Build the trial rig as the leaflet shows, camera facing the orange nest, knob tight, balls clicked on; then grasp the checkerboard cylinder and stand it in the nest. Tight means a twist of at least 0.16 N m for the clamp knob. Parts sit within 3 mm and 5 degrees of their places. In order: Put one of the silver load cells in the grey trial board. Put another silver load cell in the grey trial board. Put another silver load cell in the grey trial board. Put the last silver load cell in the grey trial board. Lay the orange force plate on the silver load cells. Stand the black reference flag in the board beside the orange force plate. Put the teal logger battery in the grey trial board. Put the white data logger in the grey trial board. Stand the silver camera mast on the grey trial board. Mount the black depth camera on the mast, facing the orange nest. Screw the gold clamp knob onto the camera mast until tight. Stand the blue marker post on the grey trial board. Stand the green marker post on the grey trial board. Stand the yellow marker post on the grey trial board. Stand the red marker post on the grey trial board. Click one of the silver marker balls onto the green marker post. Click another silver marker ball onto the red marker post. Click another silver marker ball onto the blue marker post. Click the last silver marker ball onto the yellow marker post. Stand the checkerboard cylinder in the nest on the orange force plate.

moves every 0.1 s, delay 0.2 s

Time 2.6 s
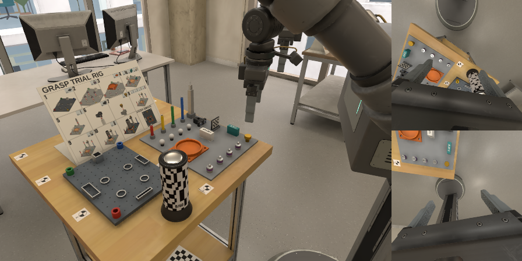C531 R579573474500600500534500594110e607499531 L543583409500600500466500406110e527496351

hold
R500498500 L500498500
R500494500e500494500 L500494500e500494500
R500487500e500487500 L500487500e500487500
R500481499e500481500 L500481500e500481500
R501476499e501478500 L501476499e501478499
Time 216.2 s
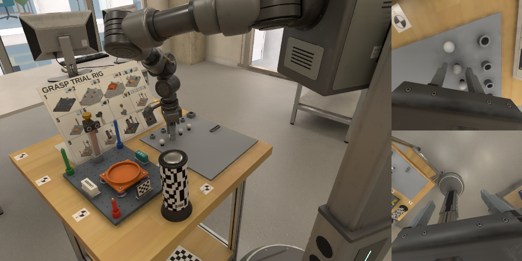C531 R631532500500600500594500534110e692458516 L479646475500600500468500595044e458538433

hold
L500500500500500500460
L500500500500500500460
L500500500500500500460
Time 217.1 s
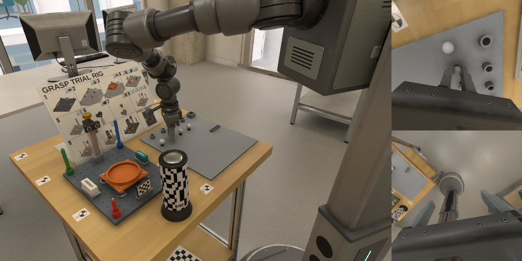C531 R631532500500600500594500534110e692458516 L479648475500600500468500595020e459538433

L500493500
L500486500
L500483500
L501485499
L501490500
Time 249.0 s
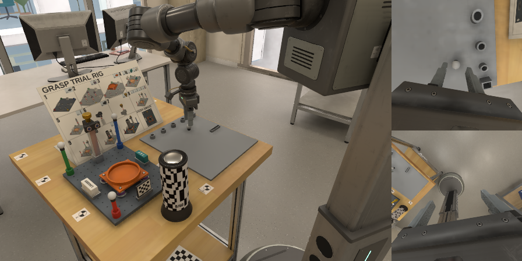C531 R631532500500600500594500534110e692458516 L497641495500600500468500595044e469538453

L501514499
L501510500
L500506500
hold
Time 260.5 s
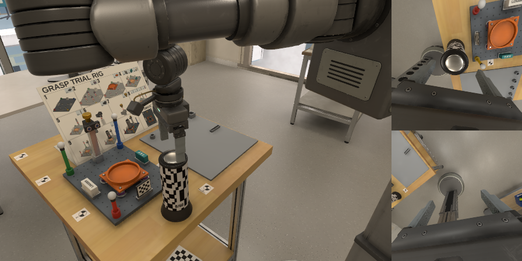C531 R627533481500600500589500546110e686458504 L490598388500600499455501589097e467516334

L501507498
L500506501
hold
hold
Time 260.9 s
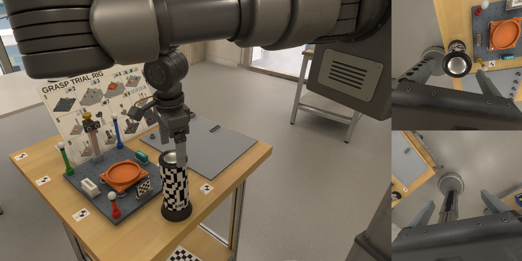C531 R627532479500600500589500547110e686458504 L490601386500600500455500589097e467517334

hold
hold
hold
hold
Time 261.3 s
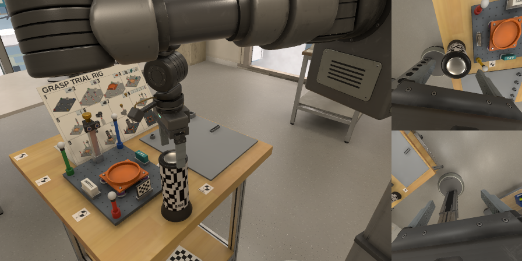C531 R627532480500600500589500547110e686458504 L490602386500600500455500589097e467517334

hold
L501500500
hold
hold
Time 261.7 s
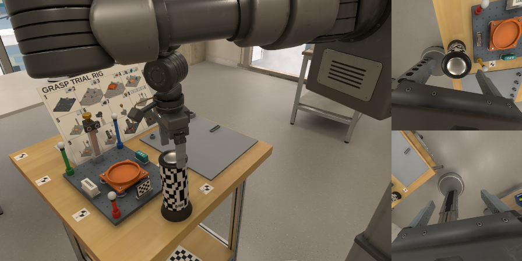C531 R627532480500600500589500546110e686458504 L490602386500600500455500589097e467517334

hold
L500505500
L501512501
L501520501
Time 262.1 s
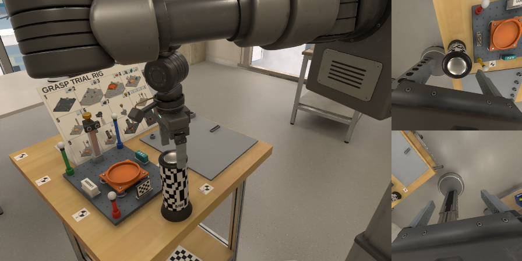C531 R627532480500600500589500547110e686458504 L490602386500600500455500589097e467517334

L500525500
L500526499
L500525499
L500520499
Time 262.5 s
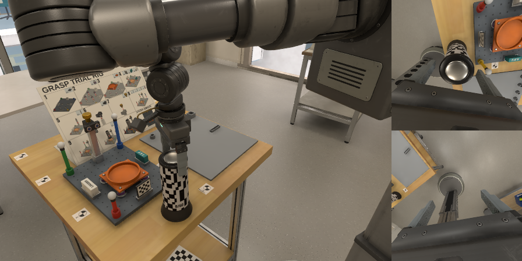C531 R627532480500600500589500547110e686458504 L490609386500600499455501589097e466519336

L500513499
L501508500
L501504501
L501501501501500500500
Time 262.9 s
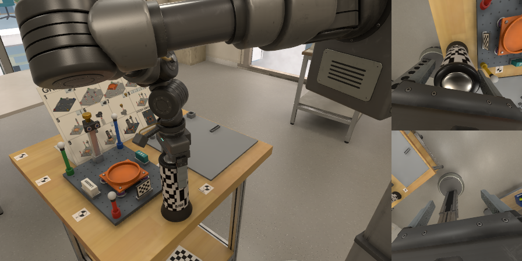C531 R627532480500600500589500546110e686458504 L490618386500600500455500589097e466522338

L500500500
hold
L500500500500500500460
L500500500500500500460
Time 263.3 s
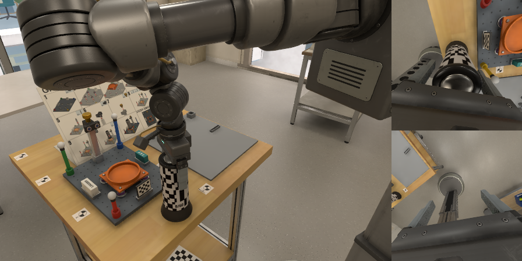C531 R627532480500600500589500546110e686458504 L490619386500600500455500589097e466522338

L500500500500500500460
L501500500500500500460
L501500500500500500490
L500500500500500500490
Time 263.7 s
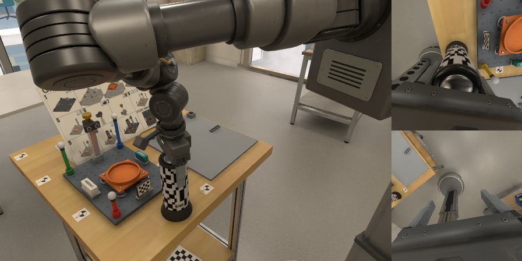C531 R627532480500600500589500546110e686458504 L490619386500600500455500589074e466522338

L500500500500500500490
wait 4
L500493500
L500487500
L500483500
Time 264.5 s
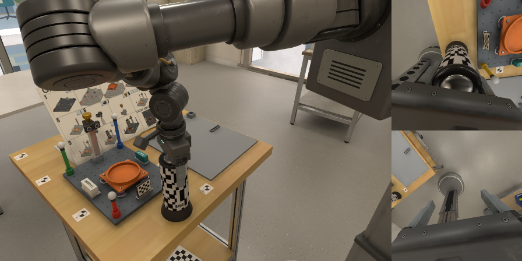C531 R627532480500600500589500547110e686458504 L490619386500600500455500589074e466521337

L500483500
L501488500
L500493500
hold
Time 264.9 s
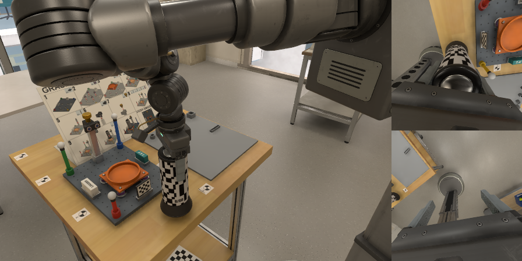C531 R627532480500600500589500546110e686458504 L490613386500600500455500589074e466520336

hold
hold
hold
L500492500
L499484501
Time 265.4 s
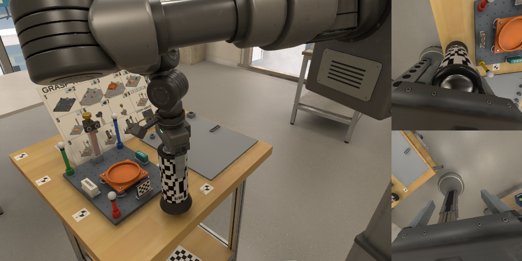C531 R627532480500600500589500547110e686458504 L490612386500600500455500589074e467519335

L493475505
L487470508500499500500
L484475510500498500500
L484485510
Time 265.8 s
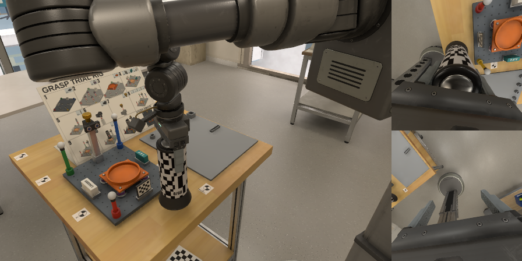C531 R627532480500600500589500546110e686458504 L489606387500600500455500589074e467518334

L484491510500499501500
L483491510500499501500
L478491513500498500500e496494509
L468493520500497500500e495494514
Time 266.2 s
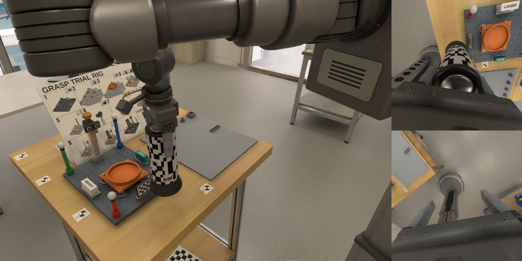C531 R627532480500600500589500547110e686458504 L482598391500600501453500589074e467516335

L459494526500497501500e493494520
L455497527500497501500
L455498527500496501500
L457501526500496501500e494493529
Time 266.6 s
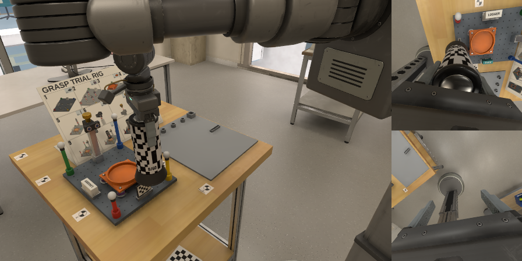C531 R627532479500600500589500546110e686458504 L470595399500600500450500587074e465514341

L463505523500497501500e494490528
L470510518500498501500e495494524
L481514511e497500518
L490516506500499501500
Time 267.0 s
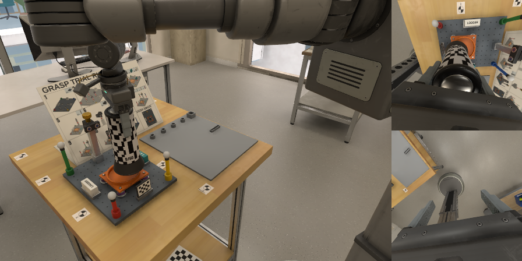C531 R627532480500600500589500547110e686458504 L452596410500600500446500584074e462512353

L497513502
L500508500
L501503499
hold
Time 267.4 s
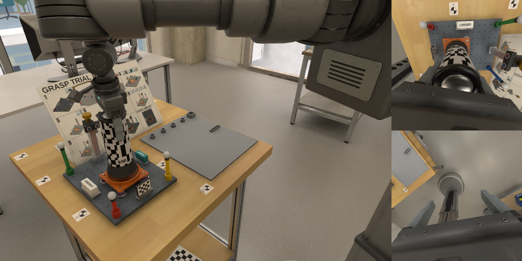C531 R627532480500600500589500547110e686458504 L446603413500600500445500583074e461513358

hold
hold
L501503500
L502507500
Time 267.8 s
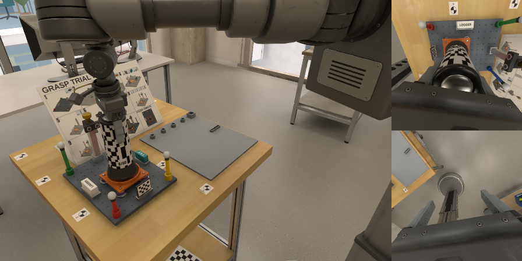C531 R627532480500600500589500546110e686458504 L447604413499600500445500583074e461513358

L501509500
L501509500
L501507500
L501503500
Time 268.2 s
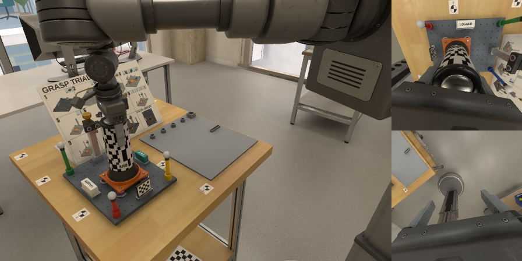C531 R627532480500600500589500546110e686458504 L447607413500600500445500583074e461514359

L501501500
hold
hold
L500501500500500499500
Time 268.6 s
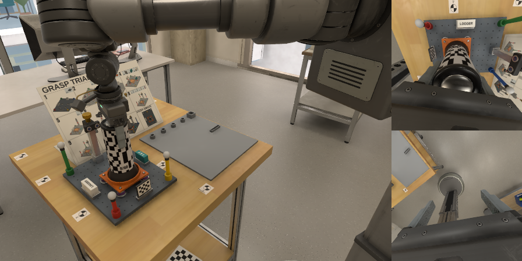C531 R627532480500600500589500546110e686458504 L447608413499600500445500583074e461515359

hold
hold
L501502500500500500514
L501502500500500500513
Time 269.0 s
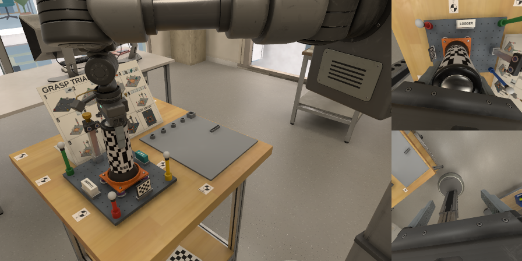C531 R627532480500600500589500547110e686458504 L447608413500600500445500583074e461515359

hold
hold
hold
hold
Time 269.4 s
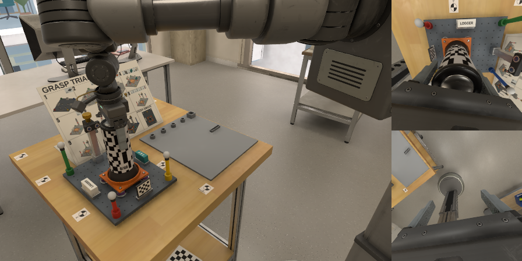C531 R627532480500600500589500546110e686458504 L447609413500600500445500583087e461515359

L500491500
L500480500
L500465500
L501453500e501478494
L502450502e502471498
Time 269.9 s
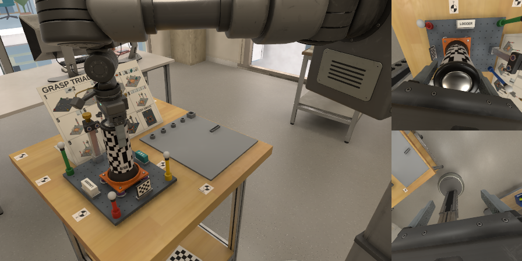C531 R627532480500600500589500546110e686458504 L447605413500600500445500583087e461514358

L504454506e502471504
L509465515e502473513
L515476526e501476523
L521485537e501480533
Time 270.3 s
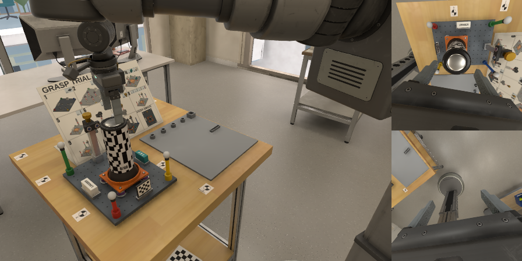C531 R627532480500600500589500546110e686458504 L448584415500600501445499583087e462501359

L525490545e502483541
L526493545e503487542
L524494540e504491538
L518495530e505491530
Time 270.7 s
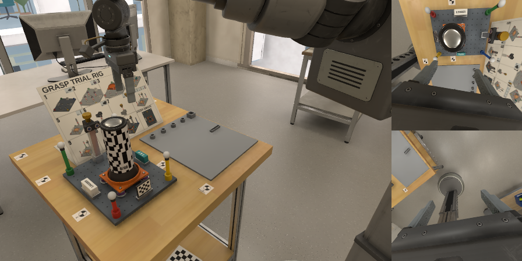C531 R627532480500600500589500547110e686458504 L456578428500600500445500583087e463495370

L512497520e505491521
L506497511e504491512
L503499506e503493506
hold
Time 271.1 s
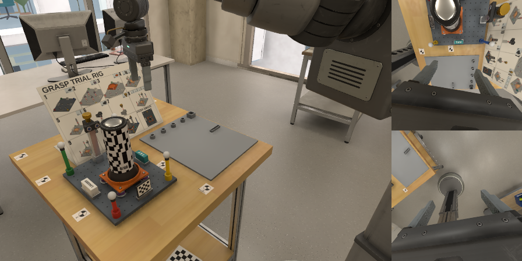C531 R627532480500600500589500547110e686458504 L464576442500600500445500583087e465491383

hold
hold
hold
hold
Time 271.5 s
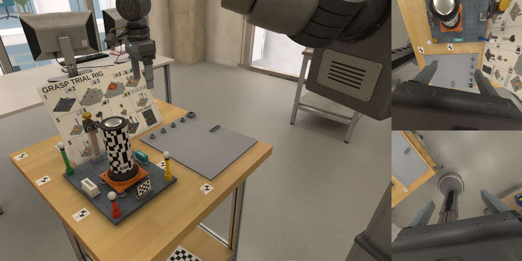C531 R627532480500600500589500547110e686458504 L465576443500600500445500583087e466489385

hold
hold
hold
hold
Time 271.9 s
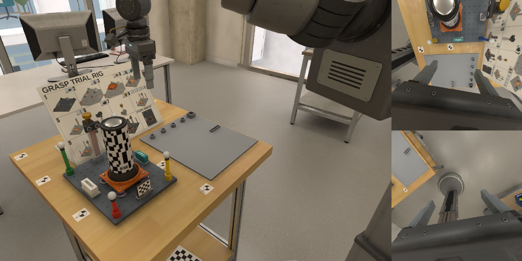C531 R627532480500600500589500546110e686458504 L465576443500600500445500583087e465489385

hold
hold
hold
hold
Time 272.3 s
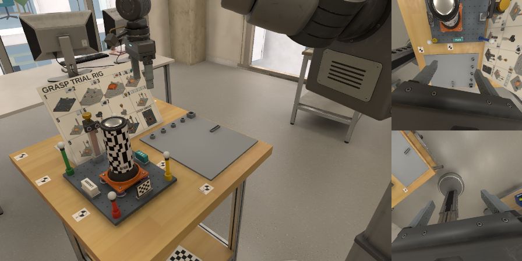C531 R627532480500600500589500546110e686458504 L465576443500600500445500583087e465489385

done
